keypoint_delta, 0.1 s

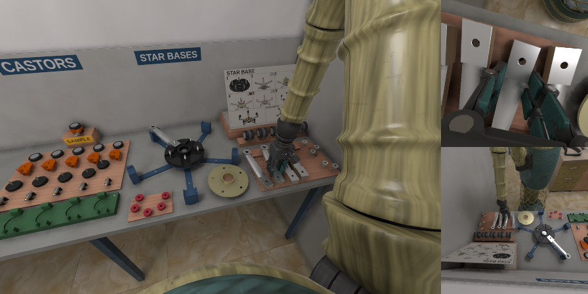R 240 590 518, 0 100 0, -98 0 -19, 35. Base. Head -24 42. Camera 624, 0 66 75, 100 0 0

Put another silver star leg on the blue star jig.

R497472502486500495517500504 B500500500 E501500
